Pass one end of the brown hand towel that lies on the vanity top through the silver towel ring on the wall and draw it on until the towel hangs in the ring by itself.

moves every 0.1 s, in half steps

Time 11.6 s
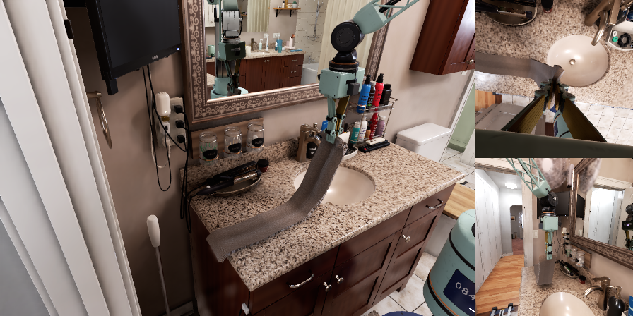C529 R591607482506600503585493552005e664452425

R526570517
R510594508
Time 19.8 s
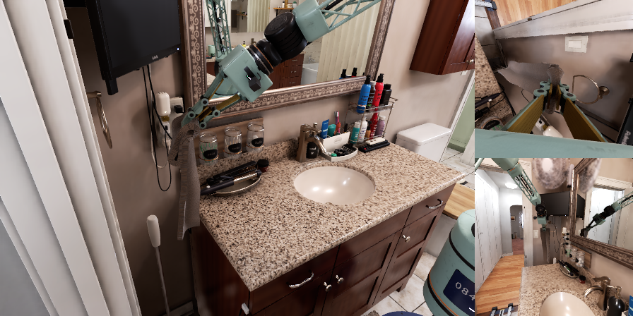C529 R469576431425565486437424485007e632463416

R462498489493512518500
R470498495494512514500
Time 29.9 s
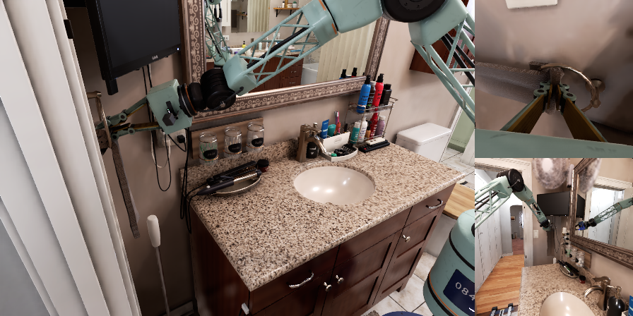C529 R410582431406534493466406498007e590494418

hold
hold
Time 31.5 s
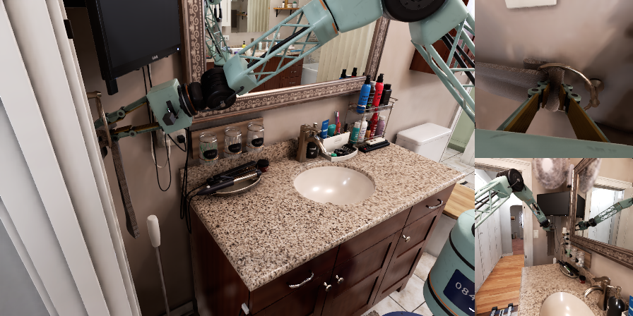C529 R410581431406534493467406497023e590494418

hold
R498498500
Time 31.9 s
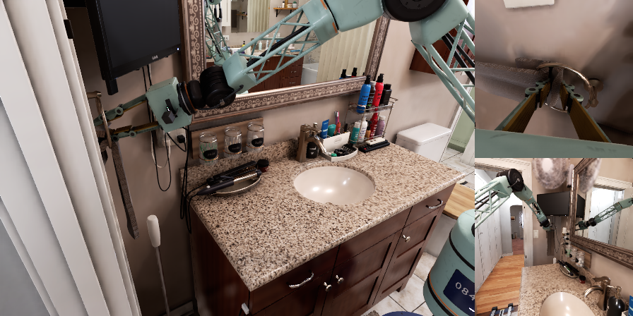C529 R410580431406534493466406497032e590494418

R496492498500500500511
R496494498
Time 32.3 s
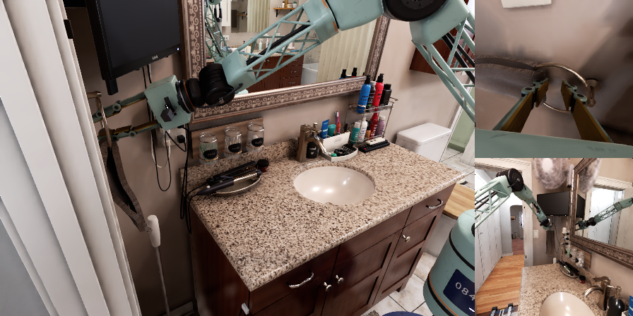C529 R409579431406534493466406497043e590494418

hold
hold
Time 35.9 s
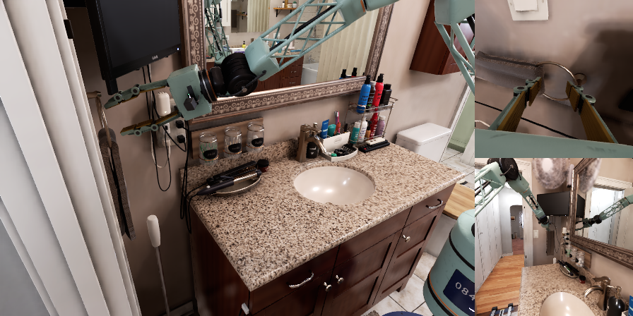C529 R426571432406533493467406497070e602482418

R600500493500498504500
R606506493500500504500
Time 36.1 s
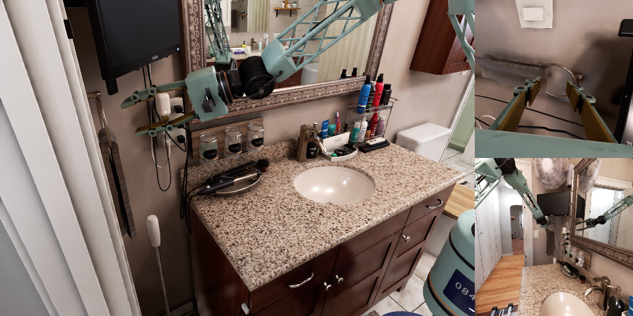C529 R437571431405530493470405497070e609477417

R606508493500500502500
R606508493498498502500
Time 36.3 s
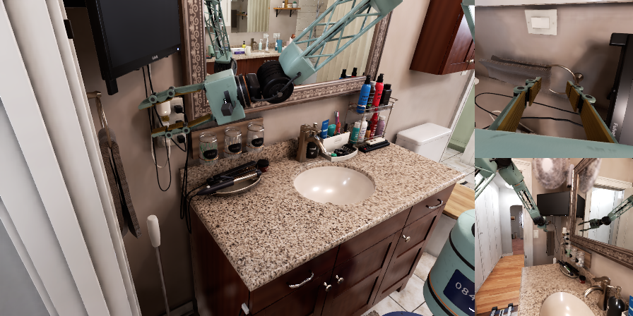C529 R449572430404528494472404497070e616472416

R606508493498498502500
R608506493500498502500
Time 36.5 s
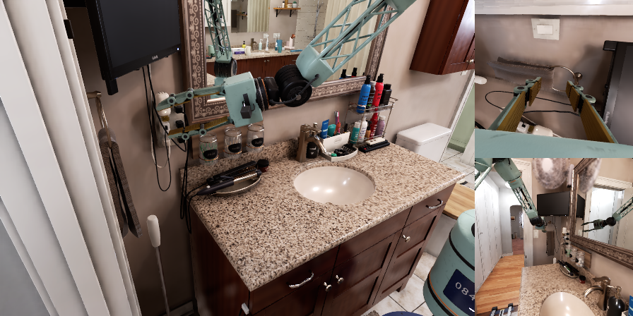C529 R461573430404527494473404498070e622468416

R598506491500498502500
R562506494
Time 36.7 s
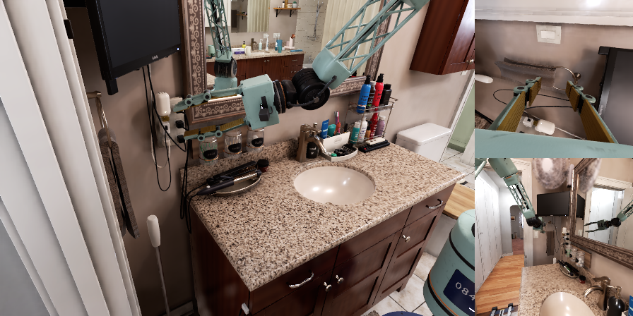C529 R471573429403525494475403498070e628465416

R520504497
hold
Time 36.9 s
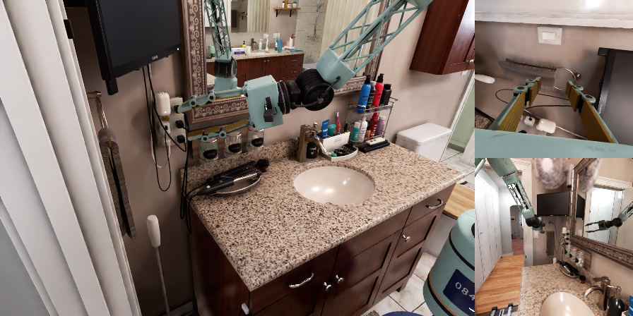C529 R472573429404525493475403498070e630464416

hold
hold
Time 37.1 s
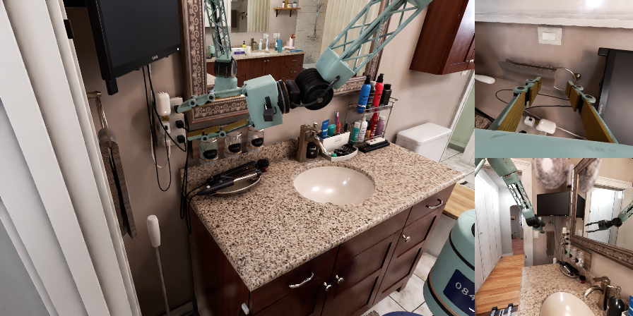C529 R471573429404526493474403498070e630464416

hold
hold
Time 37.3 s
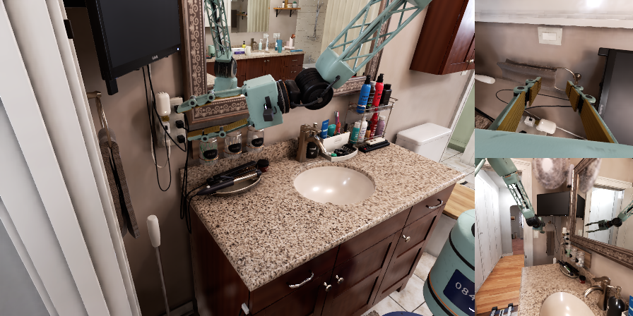C529 R471573429404526493474403498070e630464416

hold
hold
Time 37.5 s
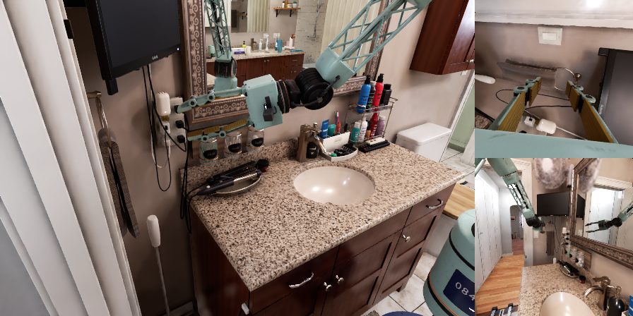C529 R471573429404526493474403498070e630464416

hold
hold
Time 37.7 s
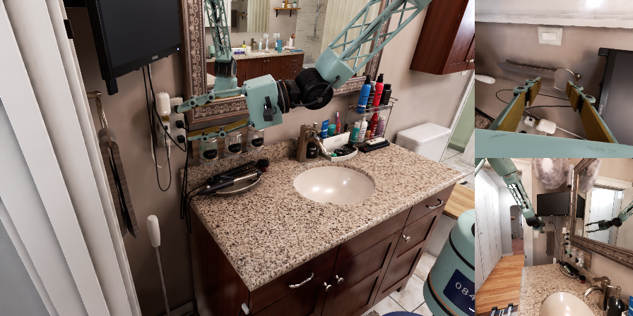C529 R471573429404526493474403498070e630464416

hold
hold
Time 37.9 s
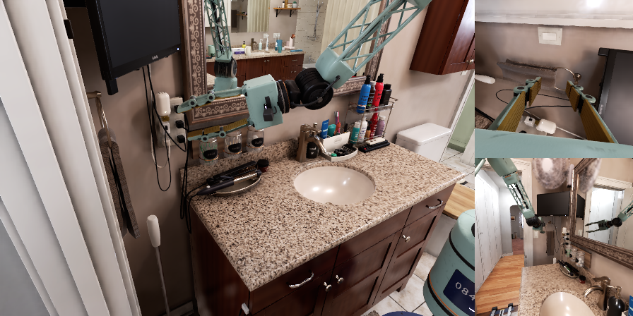C529 R471573429404526493474403498070e630464416

hold
hold
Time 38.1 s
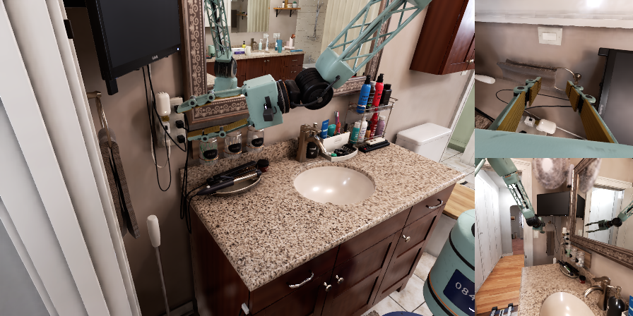C529 R471573429404526493474403498070e630464416

done
